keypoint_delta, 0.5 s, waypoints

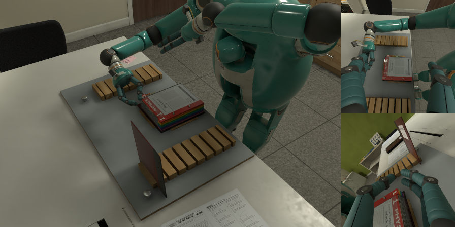R -136 776 938, 53 31 -79, -78 55 -30, 12, tips 0 -15 145, 12 14 146, -12 14 146. L 31 561 996, -39 70 60, 84 0 54, 126, tips 0 75 145, 12 -74 147, -12 -74 147. Base. Camera 947, 0 67 74, 100 0 0

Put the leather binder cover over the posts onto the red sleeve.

R490545341508481502504451486t500500500i500499500m500500500 L500500500500500500500500500 B500500500
